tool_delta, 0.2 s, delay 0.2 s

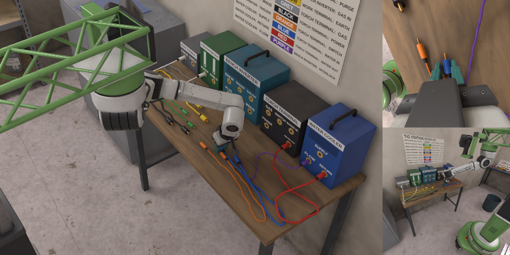R 96 1247 1211, -17 94 31, 88 0 48, 25. Base. Camera 2085, -1 68 73, 100 2 0

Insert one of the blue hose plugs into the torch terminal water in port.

R500500500500500500475 B500500500
